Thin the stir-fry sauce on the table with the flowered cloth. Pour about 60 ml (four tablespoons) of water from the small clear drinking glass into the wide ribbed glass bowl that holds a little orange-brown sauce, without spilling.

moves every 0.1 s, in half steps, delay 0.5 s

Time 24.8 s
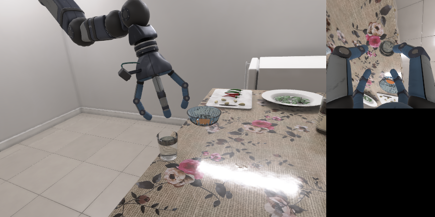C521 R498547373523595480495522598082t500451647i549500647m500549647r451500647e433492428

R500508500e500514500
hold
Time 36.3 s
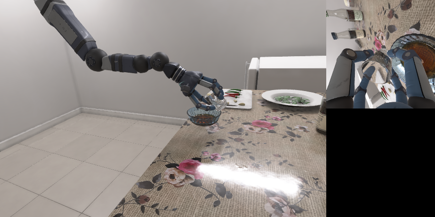C521 R544558421578558476482558580049t500466646i532500647m500532646r468500646e431518456

R478490477504506511500
R468490465504508513500
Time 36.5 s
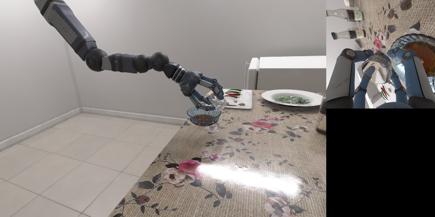C521 R544558421578557476482558580049t500466646i532500647m500532646r468500646e431518456

R460492455505510515500
R452494446507512518500
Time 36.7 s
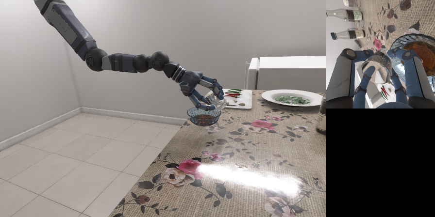C521 R544558421578558476481557580049t500466646i532500647m500532646r468500646e431518455

R446496441506514520500
R441498435508516522500
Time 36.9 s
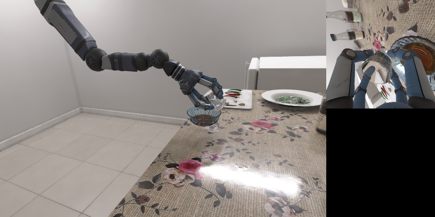C521 R542557419576561476481556581049t500466646i532500647m500532646r468500646e431518455

R436498430510516522500
R435496426512518521500
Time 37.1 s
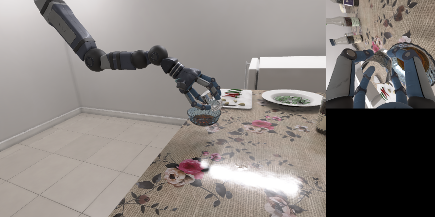C521 R539556415572565475480554582049t500466646i532500647m500532646r468500646e431518454

R435498428512518521500
R436504430512518521500
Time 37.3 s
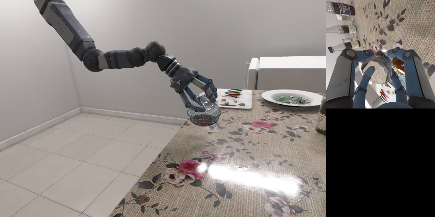C521 R533556409566570473481550584049t500466646i532500647m500532646r468500646e430518452

R440512433512518521500
R443522436512516521500
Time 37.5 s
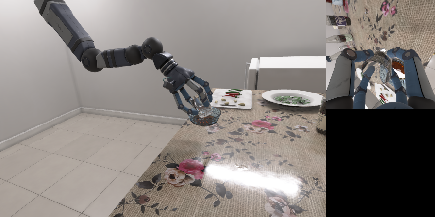C521 R526556402558576472482546587049t500466646i532500647m500532646r468500646e430518449

R448530441513514519500
R455536448511512516500
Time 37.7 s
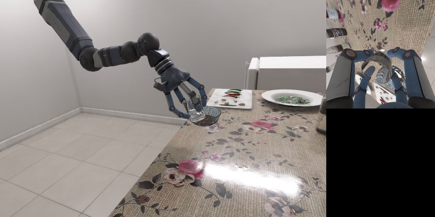C521 R519556394551582472485540590049t500466646i532500647m500532646r468500646e430516445

R463540460509512514500
R475540473508508510500
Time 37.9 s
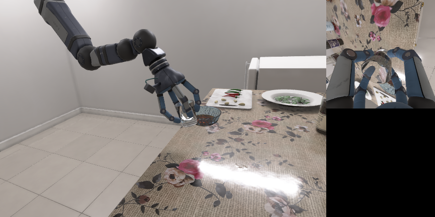C521 R512556387542586473488535593049t500466646i532500647m500532646r468500646e430515441

R483538480508504510500
R492532490505502507500
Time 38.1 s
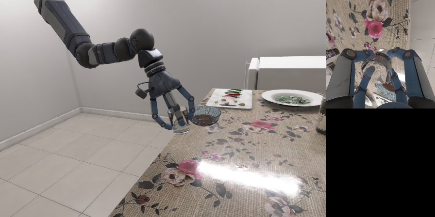C521 R506559380534590475491530595049t500466646i532500647m500532646r468500646e431512437

R500524498503502505500
R500516502
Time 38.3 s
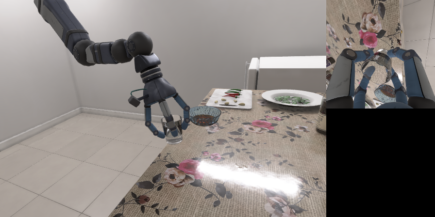C521 R501564375528593477493525596049t500466646i532500647m500532646r468500646e431509433

R500508498500500500500
hold
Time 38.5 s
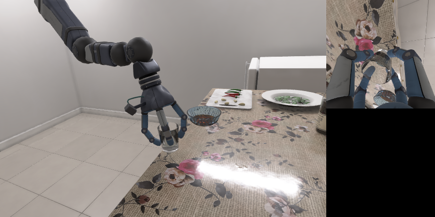C521 R498568373524595480495522597049t500466646i532500647m500532646r468500646e432507430

hold
hold
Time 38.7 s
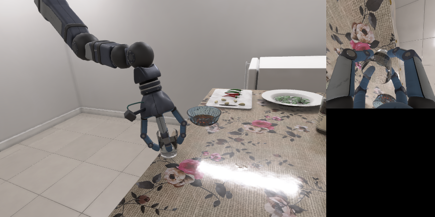C521 R498571372522596481495520598049t500466646i532500647m500532646r468500646e434504428

hold
hold
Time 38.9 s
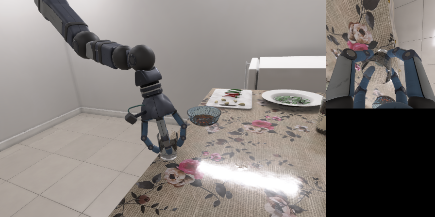C521 R498573372521596482495520598049t500466646i532500647m500532646r468500646e435503427

hold
Rt500506499i491500498m501493498r508498498
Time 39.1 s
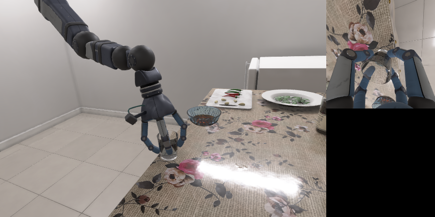C521 R498573372521596482495520598049t500466646i532500647m500532646r468500646e434503427

Rt500501500i499500500m500499500r501500500
Rt500499500i501500500m500501500r499500500
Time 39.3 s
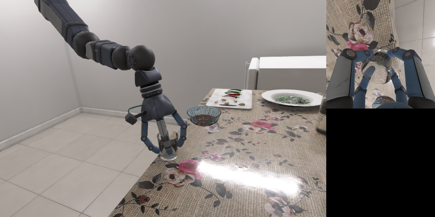C521 R498573372521596481495520598049t500466646i532500647m500532646r468500646e434503427

hold
Rt500499500i501500500m500501500
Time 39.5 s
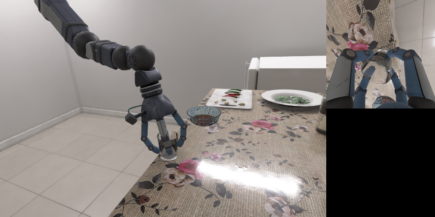C521 R498573372521596481495520598049t500466646i532500647m500532646r468500646e434503427

Ri501500500m500501500r499500500
Rt500495500i505500500m500505500r495500500
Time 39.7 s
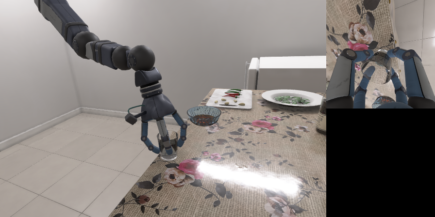C521 R498573372521596481495520598050t500466646i533500647m500532646r468500647e434503427

Rt500493500i508500500m500508500r491500500
Rr493500500
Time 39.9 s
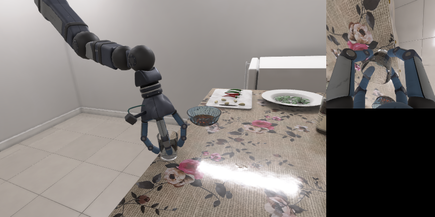C521 R498573372521596482495520598052t500465647i533500647m500533647r467500647e434503427

Rt500498500
hold
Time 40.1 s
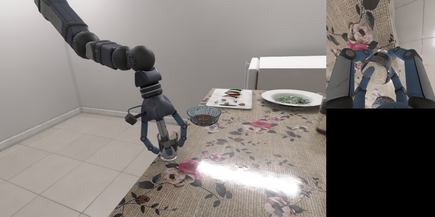C521 R498573372521596482495520598053t500464647i534500647m500534647r466500647e434503427

hold
R500496500t500497500i503500500m500504500r497500500
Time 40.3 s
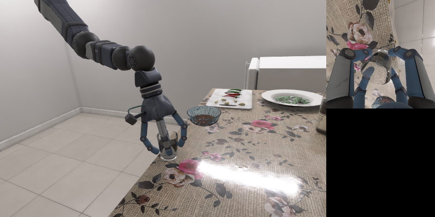C521 R498573372521596482495520598058t500462647i537500647m500536647r464500647e434503427

R500488500t500493500i507500500m500507500r493500500
R500476500498500498500t500491500i510500500m500510500r490500500
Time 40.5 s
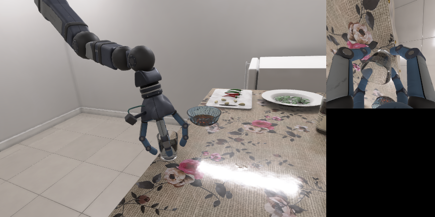C521 R498573372521596482495520598067t500458647i541500647m500541647r459500647e434503427

R500462500495500495500t500489500i511500500m500511500r489500500
R498452502490500490500t500489500i511500500m500512500r489500500
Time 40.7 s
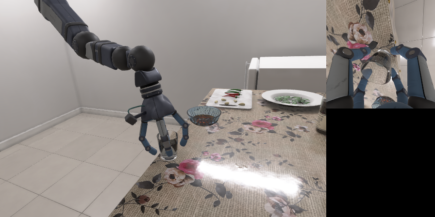C521 R498573372521596482495520598068t500458647i542500647m500541647r458500647e434503427

R497442504487500483500t500489500i512500500m500512500r488500500
R490438508483500480500t500492500
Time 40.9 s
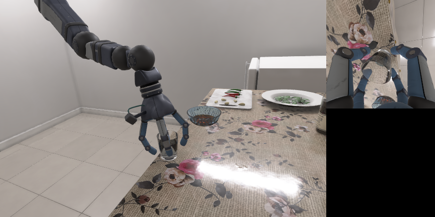C521 R498573372521596482495520598071t500456647i543500647m500543647r457500647e434503427

R483438513480500478500
R479442522478500475500
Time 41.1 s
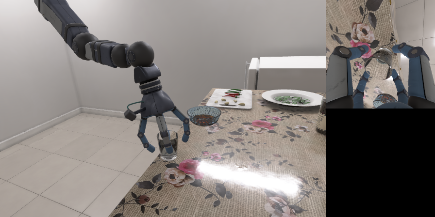C521 R498569372522595481495521598083t500450647i549500647m500549647r451500647e434504428

R473448523480500476500
R476456520483500480500
